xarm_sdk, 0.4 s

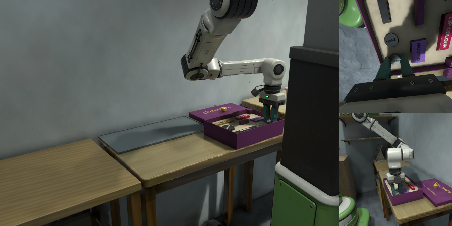R 544 -336 62, -2 0 -100, 98 21 -2, 28. Base. Camera -523 523 535, 89 -33 -31, -36 -93 -2
arm.set_servo_cartesian([544.2, -336.3, 62.0, -179.1, -0.1, 102.4])
arm.set_gripper_position(252)
base.move(0.0, 0.0, 0.0)

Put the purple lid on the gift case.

arm.set_servo_cartesian([544.0, -336.4, 64.9, -179.3, -0.1, 102.4])
arm.set_gripper_position(388)
base.move(0.2, -0.1, 0.0)
